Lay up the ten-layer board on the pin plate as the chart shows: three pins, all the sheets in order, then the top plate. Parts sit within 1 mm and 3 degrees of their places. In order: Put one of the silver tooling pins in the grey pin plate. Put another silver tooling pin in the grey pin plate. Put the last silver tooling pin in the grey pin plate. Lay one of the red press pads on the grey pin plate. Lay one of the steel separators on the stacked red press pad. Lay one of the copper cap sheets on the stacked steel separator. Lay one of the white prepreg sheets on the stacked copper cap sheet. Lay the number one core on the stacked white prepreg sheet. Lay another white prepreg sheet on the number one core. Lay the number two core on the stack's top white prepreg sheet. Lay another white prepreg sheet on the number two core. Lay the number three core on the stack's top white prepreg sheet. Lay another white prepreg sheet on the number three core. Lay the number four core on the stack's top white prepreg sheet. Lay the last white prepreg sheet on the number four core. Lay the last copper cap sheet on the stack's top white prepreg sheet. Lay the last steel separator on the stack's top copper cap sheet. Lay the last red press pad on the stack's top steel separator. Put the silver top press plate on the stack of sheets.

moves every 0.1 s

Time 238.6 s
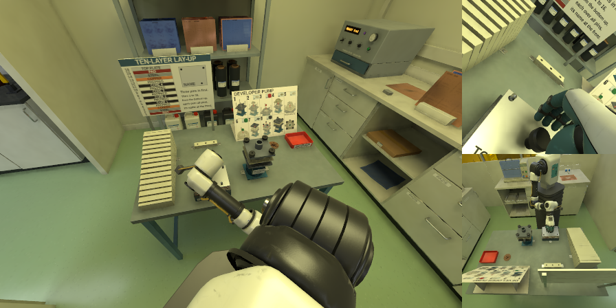C546 R476647363503600503476498597053t515513624i521580626m504580626r487581622l473582609e535633289 E448546

R499483499
R499477499
R499473499
R499469499
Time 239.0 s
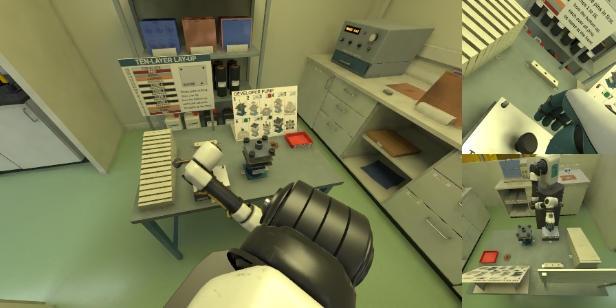C546 R476638363503600503476498597053t515513624i521580626m504580626r487581622l473582609e533632293 E448546

R499467499
R499478499
R499491499
hold
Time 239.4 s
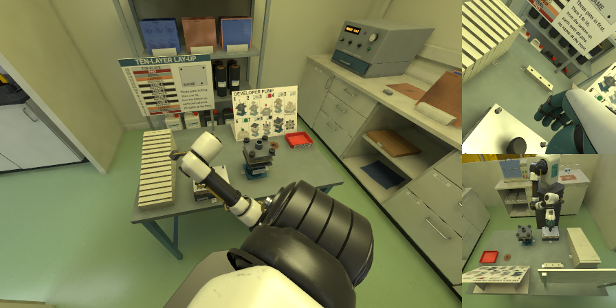C546 R476630363503600503476498597053t515513624i521580626m504580626r487581622l473582609e530631298 E448546

hold
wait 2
R498499500
hold
hold
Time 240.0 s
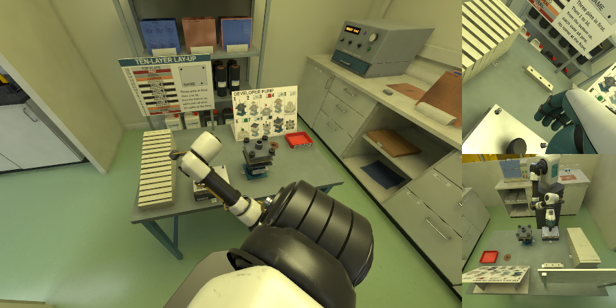C546 R476630363503600503476498597053t515513624i521580626m504580626r487581622l473582609e530631298 E448546

hold
hold
hold
hold
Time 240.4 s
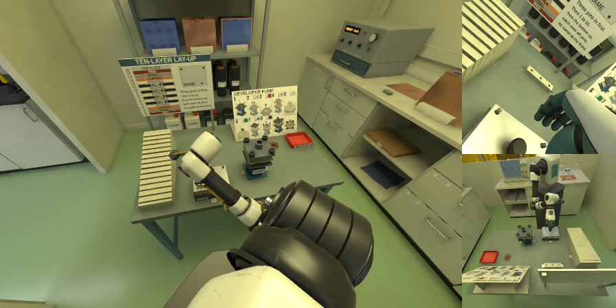C546 R476630363503600503476498597053t515513624i521580626m504580626r487581622l473582609e530631298 E448546

hold
hold
hold
hold
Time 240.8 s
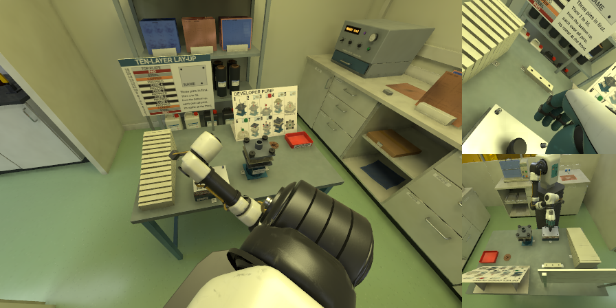C546 R476630363503600503476498597053t515513624i521580626m504580626r487581622l473582609e530631298 E448546

done
